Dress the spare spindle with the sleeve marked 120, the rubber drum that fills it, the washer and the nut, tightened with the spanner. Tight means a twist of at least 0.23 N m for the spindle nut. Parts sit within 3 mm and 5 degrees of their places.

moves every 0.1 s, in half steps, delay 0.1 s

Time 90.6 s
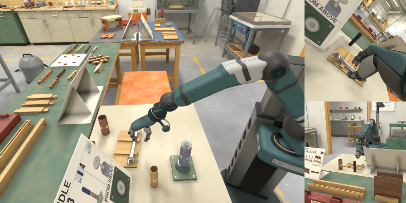C536 R484651385496600500400496507030t515524625i521568626m504569625e595561380

R468540516501502502500i500501500
R481532511
R491516505t500499500
R498504501
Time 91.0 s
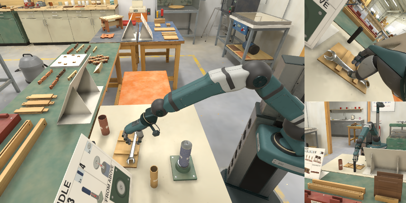C536 R477660389496600501400496509027t515526624i521567625m504568625e587569382

hold
hold
hold
R500512500
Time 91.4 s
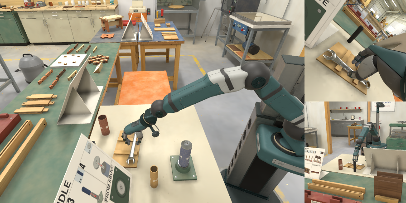C536 R476661389495600501401495509027t515525624i521568625m504568625e587570382

R499526498
R499528498
R500524500
R500514500
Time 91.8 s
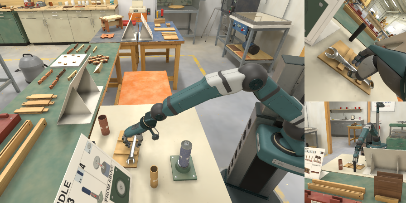C536 R476665388495600501401495509027t515525624i521568625m504568625e585572382

hold
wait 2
Rt500505500i500495500m500495500
hold
Rt500505500i500495500m500495500
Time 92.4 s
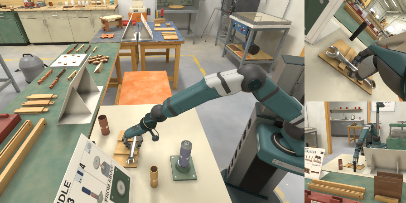C536 R476667388495600501401495509026t515526624i521567625m504567625e584572382

Rt500504500i500494500m500495500
Rt500504500i500494500m500495500
Rt500502500i500499500m500495500
Rt500504499i500497499m500500499
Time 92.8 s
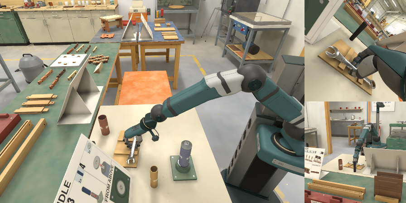C536 R476667389495600501401495509015t515531625i521561626m504561626e585572382

Rt501510496i500494497m500499498
Rt501516494i500490496m500497497
Ri499490496m500495498
Rt501514496
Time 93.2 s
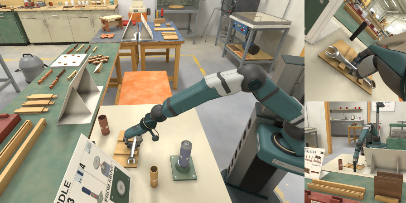C536 R476667388495600501401495509013t515532624i521560625m504561625e584572382

hold
Rt502514496i500490497
hold
hold
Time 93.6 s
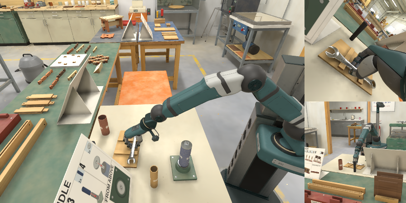C536 R476667388495600501401495509013t515532624i521560625m504561625e584572382

R504472500501500502500
R513444499503498501500
R535426496508492502500
R555422496514486504500
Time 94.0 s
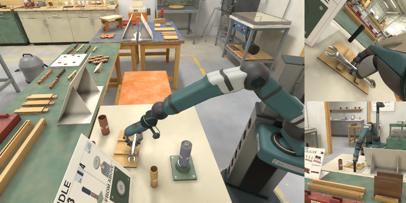C536 R478659388494600502400494507013t515532624i521560625m504561625e590566382

R569422495515482503500
R573424495517480502500
R575426494518480503500
R577426493518480503500
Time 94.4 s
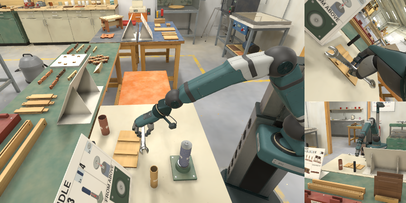C536 R493642388490599513401491493013t515532624i521560625m504561625e608552380

R577426493518482503500
R575428494517482502500
R570430494517482502500
R566434494517482502500
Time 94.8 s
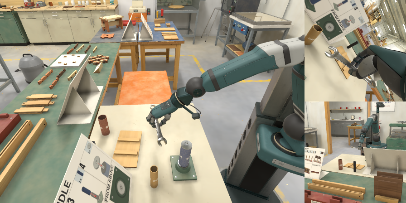C536 R509626387484596524403489477013t515532624i521560625m504561625e629543378

R560448495515484503500
R551466496513488502500
R531496498507492500500
R513518499
